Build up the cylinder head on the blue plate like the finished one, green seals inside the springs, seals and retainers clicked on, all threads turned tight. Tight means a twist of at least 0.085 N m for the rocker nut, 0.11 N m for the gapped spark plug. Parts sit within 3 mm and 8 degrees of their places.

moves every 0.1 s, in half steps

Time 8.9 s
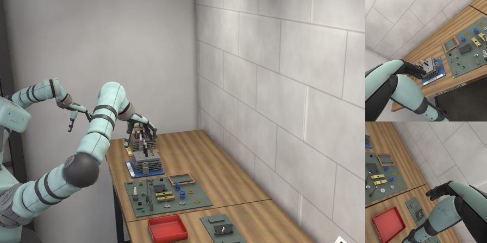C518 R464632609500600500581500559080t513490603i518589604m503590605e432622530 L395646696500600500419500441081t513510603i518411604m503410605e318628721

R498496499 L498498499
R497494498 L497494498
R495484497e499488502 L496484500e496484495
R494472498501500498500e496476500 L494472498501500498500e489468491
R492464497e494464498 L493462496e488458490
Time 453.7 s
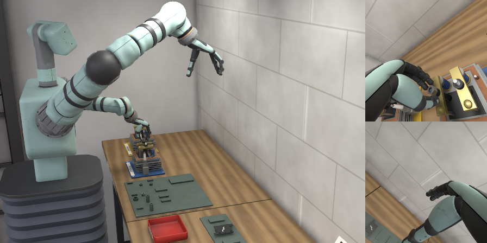C518 R518575607500600500597500524080t513490603i518589604m503590605e449558550 L451685764500600499428499431021t513478605i520444605m506444605e362638775

L500494497503400500500e572584465
L500496497504442502500
L500496497503482500500
hold
hold
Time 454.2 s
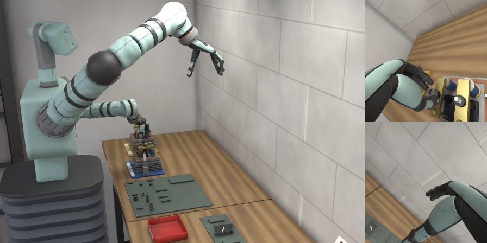C518 R518575607500600500597500524080t513490603i518589604m503590605e449558550 L452685764501600500458501409021t513477605i520444605m506444605e372649770

hold
hold
L499498499499500501500
L499500499
hold
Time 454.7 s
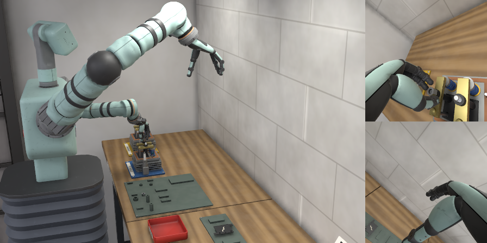C518 R518575607500600500597500524080t513490603i518589604m503590605e449558550 L452685764500600500458500409021t513477605i520444605m506444605e372649770

hold
hold
hold
L499498499t500497500i500503500m500503500
Lt500495500i500505500m500505500
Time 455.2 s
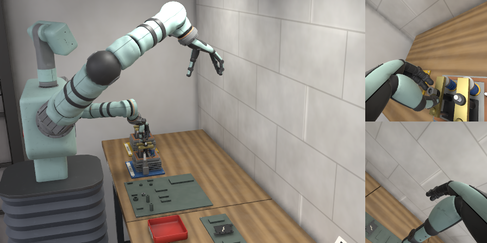C518 R518575607500600500597500524080t513490603i518589604m503590605e449558550 L452685764500600500458500409019t513476605i520445605m506445605e372649770

L499498499t500495500i500505500m500505500
Lt500495500i500506500m500505500
Lt500500499i500506500m500505500
Lt500501500i499506500m500505500
Li499501500
Lt501492498i499504498m500502498
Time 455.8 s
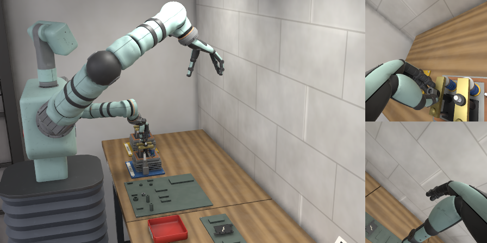C518 R518575607500600500597500524080t513490603i518589604m503590605e449558550 L452685764500600500458500409010t513475605i520451606m506452606e372649770

Lt501485496i498507497m499505497
Lt502483494i498508496m499506496
L497496497500508500500t501487496i498507497m499505497
L497498500500546500500m500504498
L497498500500586500500t501489497i499508497
L497496500501606499500t501488496i499509497
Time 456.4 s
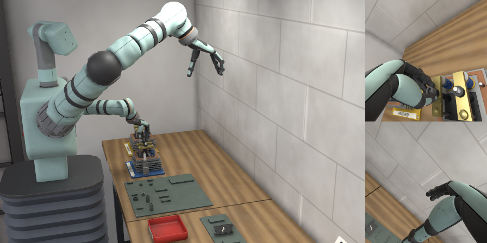C518 R518575607500600500597500524080t513490603i518589604m503590605e449558550 L452686764499600500430499428007t513472604i520451605m505453604e365642774

L496496498499612499500t501486496m500505498
L497496497499608499500t501485494i497510496m500506497
L499496499499602499500i497511496m500508496
L500496500500598500500t501486495m500509496
L500494500501594499500e522488506
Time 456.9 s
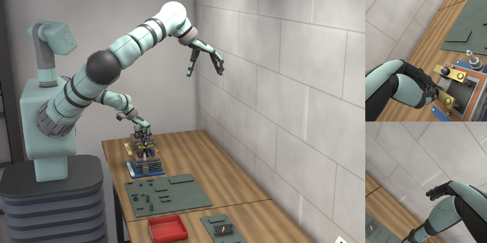C518 R518575608500600500597500524080t513490603i518589604m503590605e449558550 L452686764498600500402498520005t513470604i521452605m505452605e360620780

L500494500500598497500
L499494499499606499500
L497494497499610499500
L497494497499610499500m499507496
L497494497500610500500
